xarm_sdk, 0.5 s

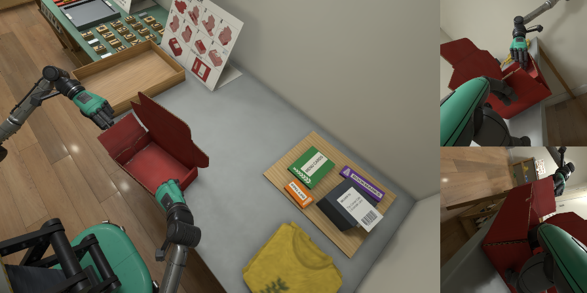R 505 -87 30, 53 28 -80, -26 95 17, 4, tips 13 33 122, 22 52 124, 6 52 125, -10 44 55, -22 42 51. L 444 235 83, 11 -41 -91, -24 88 -42, 60, tips 15 -10 124, 24 -84 125, 6 -84 125, -10 -40 66, -21 -39 59. Base. Camera 422 -355 734, 37 37 -85, 76 -65 4
right.set_servo_cartesian([504.8, -87.2, 29.7, 168.2, 35.1, -171.7])
right.set_gripper_position(35)
right.move_thumb(12.5, 33.4, 122.1)
right.move_index(22.5, 52.2, 123.8)
right.move_middle(5.9, 52.4, 124.7)
right.move_ring(-9.9, 43.6, 55.3)
right.move_little(-22.0, 42.2, 50.7)
left.set_servo_cartesian([443.6, 235.2, 82.8, -155.2, -0.1, -164.7])
left.set_gripper_position(527)
left.move_thumb(15.4, -9.8, 124.4)
left.move_index(23.7, -84.2, 125.5)
left.move_middle(6.1, -84.5, 125.1)
left.move_ring(-9.9, -40.1, 66.3)
left.move_little(-21.5, -38.6, 59.2)
base.move(0.0, 0.0, 0.0)

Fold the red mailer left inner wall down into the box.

right.set_servo_cartesian([504.8, -88.0, 11.5, 168.5, 34.2, -171.4])
right.set_gripper_position(0)
right.move_thumb(16.5, 49.0, 117.3)
right.move_index(21.8, 45.0, 120.9)
right.move_middle(5.5, 42.5, 119.9)
right.move_ring(-10.1, 43.1, 56.3)
right.move_little(-21.6, 42.2, 50.8)
left.set_servo_cartesian([460.4, 170.2, 101.9, -156.2, 0.0, -168.8])
left.set_gripper_position(528)
left.move_thumb(15.4, -9.5, 124.4)
left.move_index(23.7, -84.4, 125.5)
left.move_middle(7.1, -84.1, 126.0)
left.move_ring(-9.9, -40.3, 66.4)
left.move_little(-21.2, -38.6, 59.2)
base.move(0.0, 0.1, 0.0)
